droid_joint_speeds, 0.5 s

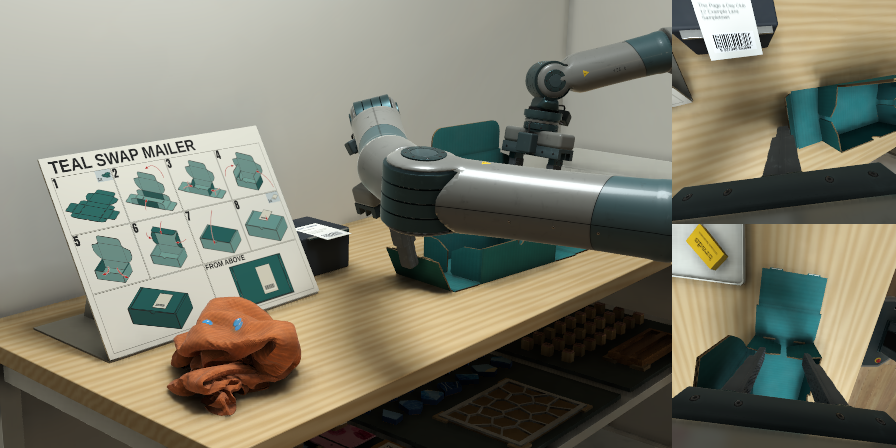R joints 117 36 -120 93 -62 68 -36, 651 -200 73, 2 18 -98, -99 15 0, 68. L joints 92 29 -85 77 -75 84 -141, 697 111 53, -5 -33 -94, -14 -93 33, 0. Torso joints 528. Base. Camera -264 1479 554, 61 -75 -26, -77 -64 1

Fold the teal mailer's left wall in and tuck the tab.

[0.00, 0.00, 0.00, 0.00, 0.00, -0.01, 0.00, 0.46, 0.29, -0.47, -0.20, -0.12, -0.14, 0.27, 0.35, 0.84, 0.004, 0.000, 0.000, 0.000]
